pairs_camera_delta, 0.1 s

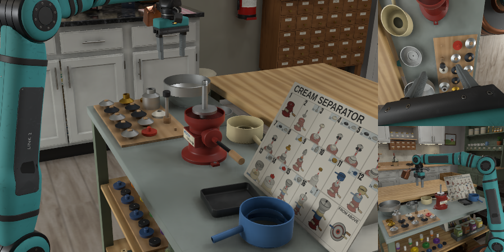R -58 -241 1569, 1 93 38, -85 20 -48, 70. Base. Camera 646, 0 -93 -38

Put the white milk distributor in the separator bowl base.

position x=-23 y=+21 z=+60 rotation rx=-0.1 ry=-13.6 rz=-5.0 | base forward=+0 left=+0 turn_left=+0.0
